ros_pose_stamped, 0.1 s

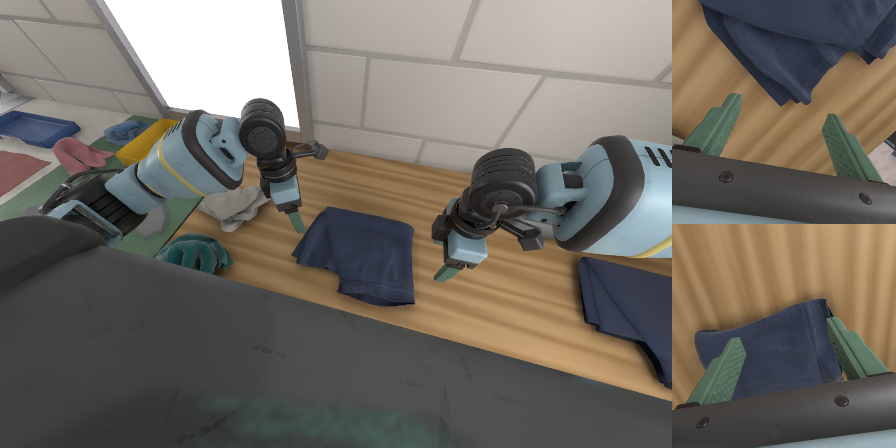R 404 -137 950, -1 -1 -100, -100 -1 1, 77. L 432 185 957, -2 -14 -99, -89 -45 8, 77. Base. Head 15 55. Camera 148 19 1368, 55 15 -82, 26 -97 0
right_pose: {position: {x: 0.4042, y: -0.1366, z: 0.9500}, orientation: {x: 0.712, y: -0.702, z: -0.002, w: 0.005}}
right_gripper: {position: 0.0767}
left_pose: {position: {x: 0.4316, y: 0.1851, z: 0.9571}, orientation: {x: 0.852, y: -0.518, z: 0.030, w: 0.066}}
left_gripper: {position: 0.0766}
base: {forward: 0.0000, left: 0.0000, turn_left: 0.000}
head: {pan: 0.261, tilt: 0.961}

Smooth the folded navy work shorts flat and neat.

right_pose: {position: {x: 0.4052, y: -0.1312, z: 0.9440}, orientation: {x: 0.718, y: -0.696, z: -0.002, w: 0.005}}
right_gripper: {position: 0.0797}
left_pose: {position: {x: 0.4459, y: 0.1798, z: 0.9510}, orientation: {x: 0.817, y: -0.573, z: 0.023, w: 0.055}}
left_gripper: {position: 0.0801}
base: {forward: -0.0001, left: 0.0000, turn_left: 0.000}
head: {pan: 0.259, tilt: 0.961}
